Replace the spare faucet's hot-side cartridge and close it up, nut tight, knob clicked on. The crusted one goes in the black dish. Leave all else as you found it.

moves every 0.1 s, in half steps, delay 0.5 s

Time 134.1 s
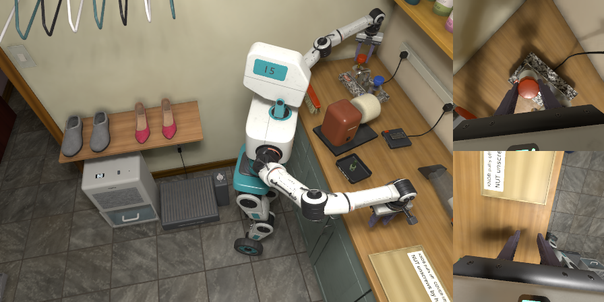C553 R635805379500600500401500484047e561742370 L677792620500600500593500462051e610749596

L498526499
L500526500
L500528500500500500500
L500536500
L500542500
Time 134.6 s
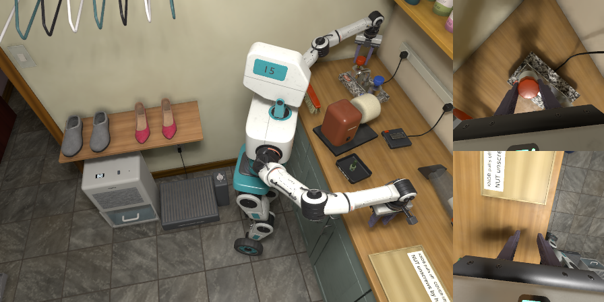C553 R635805379500600500401500484047e561742370 L677796620500600500593500462051e609751599

hold
L499532502
L499520502
L500506500
L498496499
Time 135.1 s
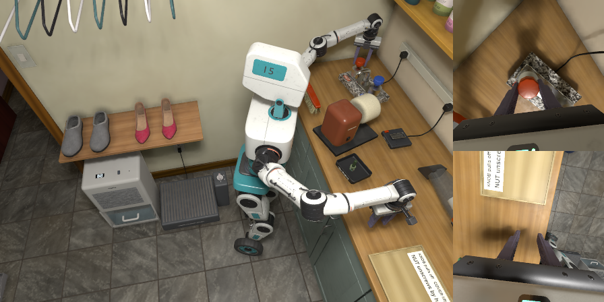C553 R635805379500600500401500484047e561742370 L677798620501600501593500462051e607752601

L498494499
hold
hold
L498498499500500500500
hold
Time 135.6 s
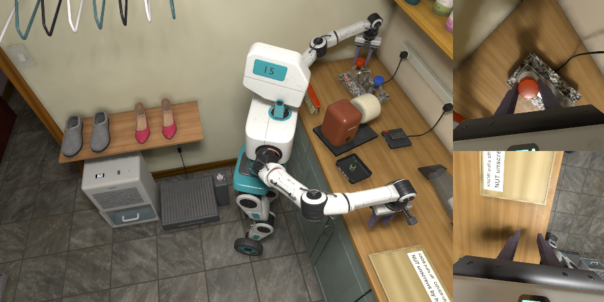C553 R635805379500600500401500484047e561742370 L677798620501600501593500462051e607753601

hold
hold
hold
hold
hold
hold
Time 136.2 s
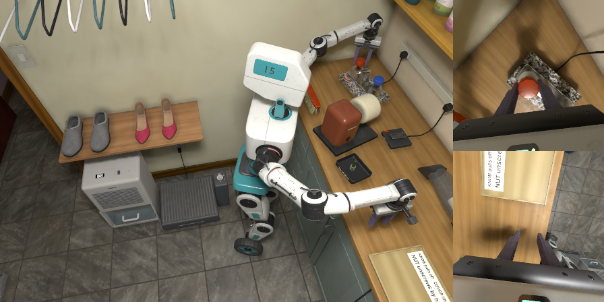C553 R635805379500600500401500484047e561742370 L677798620500600500593500462050e607752601

L500498500500500500529
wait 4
L498500499
hold
L500496500
L500486500
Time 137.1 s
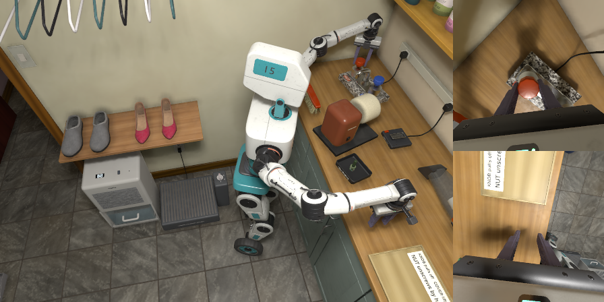C553 R635805379500600500401500484047e561742370 L677798620500600500593500462054e607752601

L500474500
L500464500
L488460492
L469462477
L450468461
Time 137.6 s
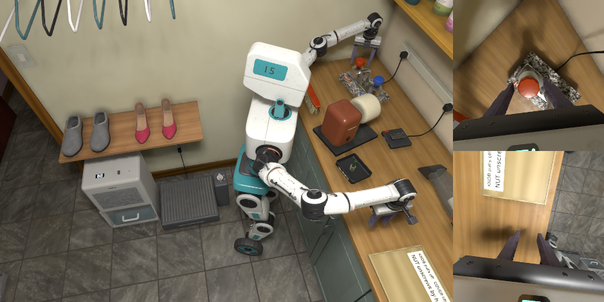C553 R635805379500600500401500484047e561742370 L677797619500600500593500462079e607752601

L440476447
L438478437e448500541
L443478428e453484526
L446476421e463478515
L450474418e473474504
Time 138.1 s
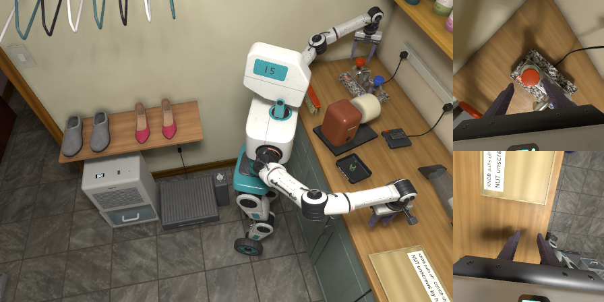C553 R635805379500600500401500484047e561742370 L672787616501600501593500462079e605749601

L459474423e481474497
L468476432e492476494
L475480447e497482492
L484488465e501488494
L492494480
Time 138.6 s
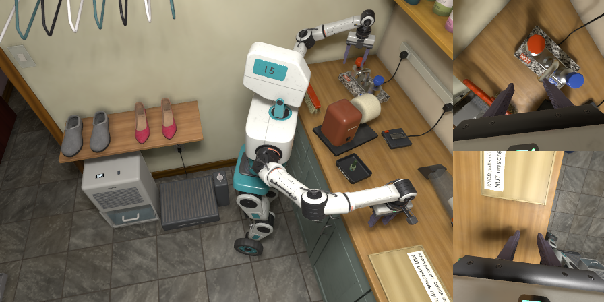C553 R635805379500600500401500484047e561742370 L657780597501600501593499462079e591747611

L497498492
L499500497499500502500
hold
hold
hold
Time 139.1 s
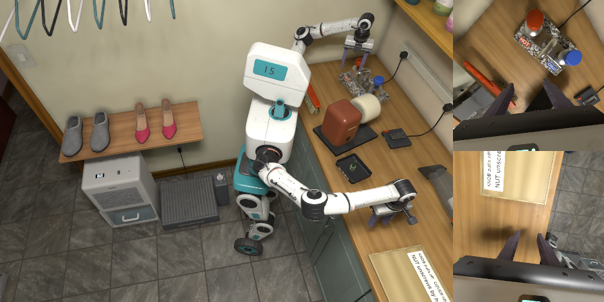C553 R635805379500600500401500484047e561742370 L649775582501600501593500462079e588742610

hold
hold
hold
hold
hold
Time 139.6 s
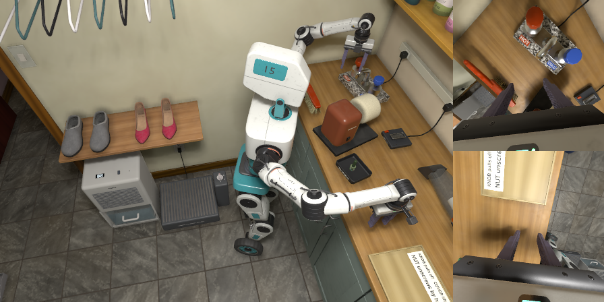C553 R635805379500600500401500484047e561742370 L649775582500600500593500462079e588741610

hold
hold
hold
hold
hold
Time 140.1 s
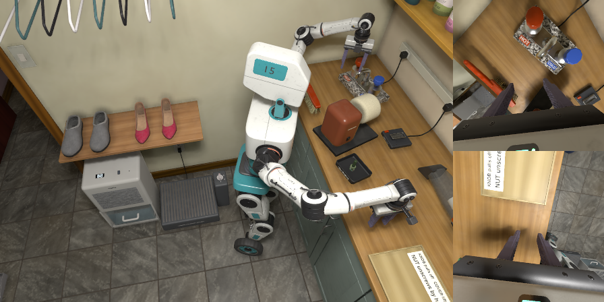C553 R635805379500600500401500484047e561742370 L649775582500600500593500462079e588741610

done
